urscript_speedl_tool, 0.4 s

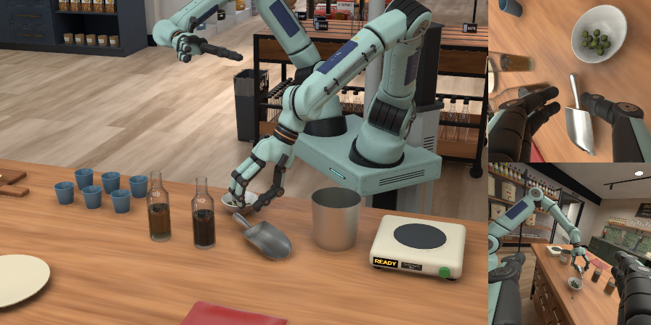R -107 454 1938, 55 7 -83, -81 -20 -55, 152, tips 0 -92 177, 15 90 178, -15 90 178. L -3 720 1486, -48 87 -12, 76 48 43, 36, tips 0 30 176, 15 -28 178, -15 -28 178. Camera 804, -1 38 92, 100 2 0

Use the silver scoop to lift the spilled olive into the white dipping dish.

speedl(in_tool([0.000, 0.000, 0.000, 0.00, 0.00, 0.00]), a=5) # right
rq_move(0) # right
set_thumb([0.000, 0.000, 0.000]) # right
set_index([0.000, 0.000, 0.000]) # right
set_middle([0.000, 0.000, 0.000]) # right
speedl(in_tool([0.030, -0.008, -0.041, -0.15, -0.03, 0.01]), a=5) # left
rq_move(195) # left
set_thumb([0.000, 0.000, 0.000]) # left
set_index([0.000, 0.000, 0.000]) # left
set_middle([0.000, 0.000, 0.000]) # left
